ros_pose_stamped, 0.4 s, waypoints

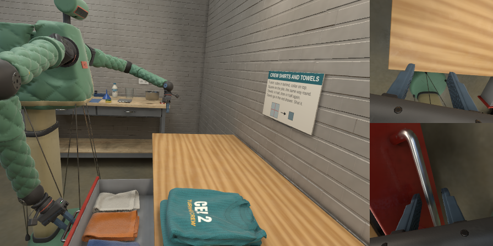R 221 -594 700, 67 0 -74, -74 1 -67, 34. L 686 355 1020, 0 -26 -97, 0 -97 26, 55. Base. Camera 542 -1461 1387, 16 96 -24, 99 -14 7
right_pose: {position: {x: 0.2212, y: -0.5941, z: 0.6999}, orientation: {x: -0.658, y: 0.662, z: -0.251, w: 0.255}}
right_gripper: {position: 0.0344}
left_pose: {position: {x: 0.6859, y: 0.3555, z: 1.0203}, orientation: {x: 0.992, y: -0.001, z: -0.001, w: 0.130}}
left_gripper: {position: 0.0554}
base: {forward: 0.0000, left: 0.0000, turn_left: 0.000}

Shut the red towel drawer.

right_pose: {position: {x: 0.2219, y: -0.5944, z: 0.6998}, orientation: {x: -0.658, y: 0.662, z: -0.251, w: 0.255}}
right_gripper: {position: 0.0084}
left_pose: {position: {x: 0.6858, y: 0.3559, z: 1.0203}, orientation: {x: 0.992, y: -0.001, z: -0.001, w: 0.130}}
